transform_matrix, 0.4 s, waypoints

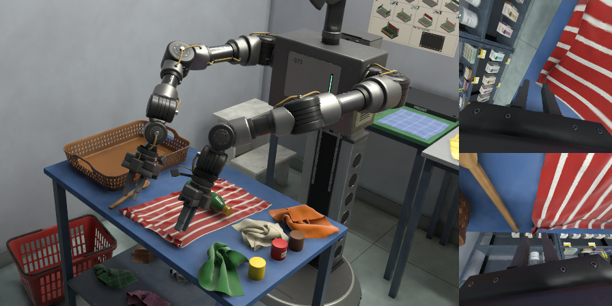R 762 -198 61, 53 6 -85, -26 96 -10, 24. L 758 35 63, 53 0 -85, -82 -25 -51, 26. Base. Camera 1591 918 947, -67 -58 -47, -68 73 7
right matrix: -0.806 -0.261 0.531 0.762 -0.274 0.960 0.057 -0.198 -0.525 -0.099 -0.846 0.061; gripper: 0.024
left matrix: 0.213 -0.821 0.530 0.758 -0.967 -0.253 -0.003 0.035 0.136 -0.512 -0.848 0.063; gripper: 0.026
base: 0.000 0.000 0.000

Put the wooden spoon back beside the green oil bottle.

right matrix: -0.648 -0.608 0.458 0.745 -0.665 0.745 0.049 -0.212 -0.371 -0.273 -0.888 0.076
left matrix: 0.194 -0.897 0.397 0.706 -0.977 -0.215 -0.009 0.050 0.093 -0.386 -0.918 0.084
